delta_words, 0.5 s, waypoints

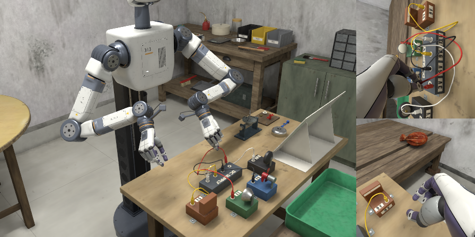R -72 750 1103, 55 81 -20, -34 0 -94, 11, tips 15 28 124, 15 66 125, 6 44 74, -10 40 66, -22 39 60. L 161 806 1295, 52 85 -2, 4 0 100, 0, tips 18 -44 126, 21 -55 127, 6 -44 70, -10 -40 61, -21 -39 56. Base. Camera 937, -1 46 89, 100 2 0

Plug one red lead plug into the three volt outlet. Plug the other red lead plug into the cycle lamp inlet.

R right 0t500500501i499500500m500500500r500500500l500500500 L left 2 up 7 away 40 ccw 20 tipright 2t499478492i498520492m501500494r500499496l500499496 B500500500
